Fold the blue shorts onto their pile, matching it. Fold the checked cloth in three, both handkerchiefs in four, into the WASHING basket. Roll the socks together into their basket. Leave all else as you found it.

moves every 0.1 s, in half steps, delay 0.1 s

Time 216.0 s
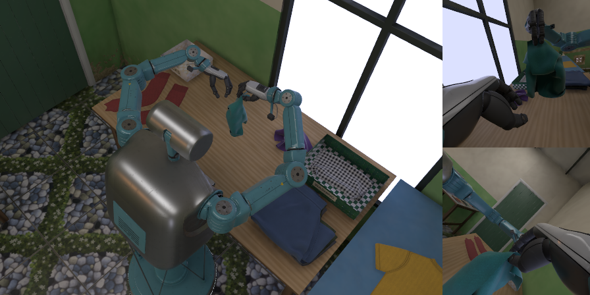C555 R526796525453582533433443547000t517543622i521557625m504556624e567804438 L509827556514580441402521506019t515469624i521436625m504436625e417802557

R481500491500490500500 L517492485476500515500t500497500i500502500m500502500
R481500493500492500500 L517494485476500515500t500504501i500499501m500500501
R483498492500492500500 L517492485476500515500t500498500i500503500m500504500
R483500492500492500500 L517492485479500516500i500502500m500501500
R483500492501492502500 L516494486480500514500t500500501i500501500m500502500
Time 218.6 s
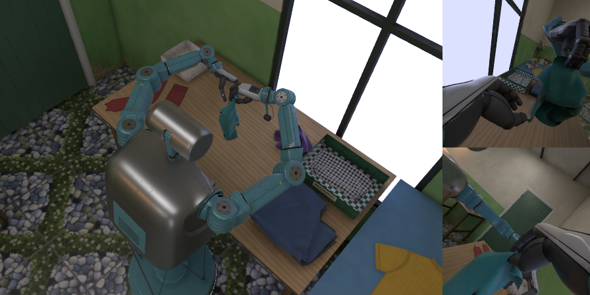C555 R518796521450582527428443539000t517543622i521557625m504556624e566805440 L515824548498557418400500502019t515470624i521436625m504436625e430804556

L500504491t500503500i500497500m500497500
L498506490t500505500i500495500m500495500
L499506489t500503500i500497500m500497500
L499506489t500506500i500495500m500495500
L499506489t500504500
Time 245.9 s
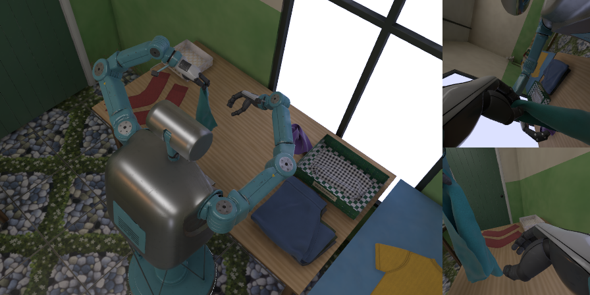C555 R518822531426565480474500597037t515521624i521572626m504573625e559808448 L487781526551585509432534565000t515456622i522443625m504446624e390788550

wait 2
R497502493499500503500m500499500
R491504486497500503500i500499500
R486506480495500504500t501504499i500496499m500498499
R484508474494498505500t500502500i500498500m500498500e516506482
R481510473492498506500t500504500i500497500m500498500
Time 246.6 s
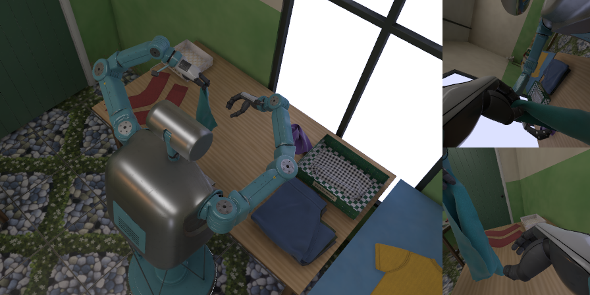C555 R516822528425562479474502597033t515523624i521570625m504571625e562810445 L487781526551585509432534565000t515456622i522443625m504446624e390788550

R481512473492498506500t500500501i500499500
R479512474494498505500t500502500i500498500
R480512476494498505500t501507498i500495499m500497499
R481512478492498506500t500502500i500499500m500499500
R482514480492498506500t500499500i500501500m500499500
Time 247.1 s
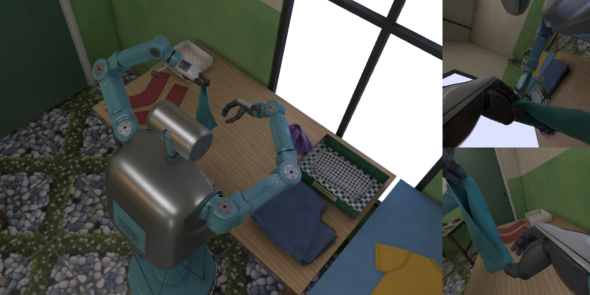C555 R511825521422557473472507596025t516528624i521566625m504569625e564813441 L487781526551585509432534565000t515456622i522443625m504446624e390788550

R484512483
R484512483
R483512486
R482512489
R481512491
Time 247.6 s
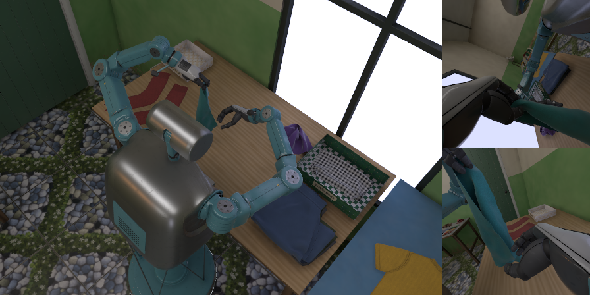C555 R506828516421554471472509595029t515525624i521568625m504568625e565816438 L487781526551585509432534565000t515456622i522443625m504446624e390788550

R480514494
R479514497
R479514498
R480512500
R483512501
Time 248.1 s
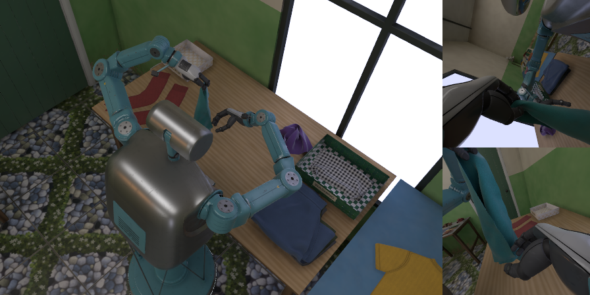C555 R501832515421554471472509595029t515525624i521568625m504568625e565819438 L487781526551585509432534565000t515456622i522443625m504446624e390788550

R487510501
R490508502
hold
hold
hold
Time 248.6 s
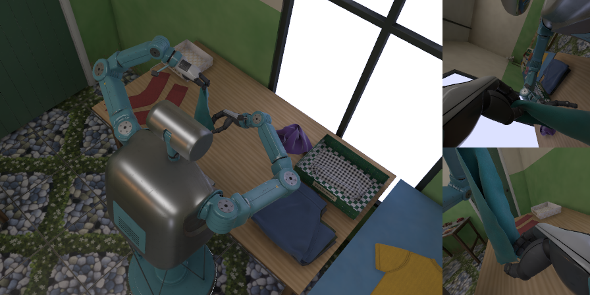C555 R498834516421554471472509595029t515525624i521568625m504568625e564820438 L487781526551585509432534565000t515456622i522443625m504446624e390788550

hold
hold
hold
hold
hold
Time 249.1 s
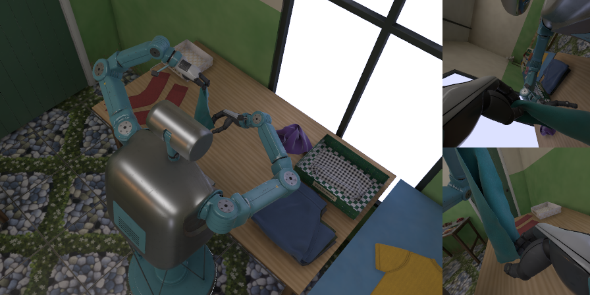C555 R498834516421554471472509595029t515525624i521568625m504568625e564820438 L487781526551585509432534565000t515456622i522443625m504446624e390788550

hold
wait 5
Rt500501500i500499500m500499500
Rm501500500
Rt501508498i500496499m500498499
Rt500503500i500498500m500498500
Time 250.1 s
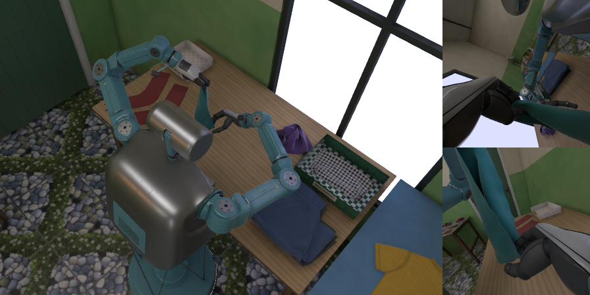C555 R498834516421554471472509595027t515526624i521567625m504568625e564820438 L487781526551585509432534565000t515456622i522443625m504446624e390788550

Rt500505499i500497499
Rt499497501i500502501m500501501
Rt500501500i500499500m500499500
Rt501508498i500495499m500497499
Rt500501500i500498500m500497500
Rt500500501m500499500
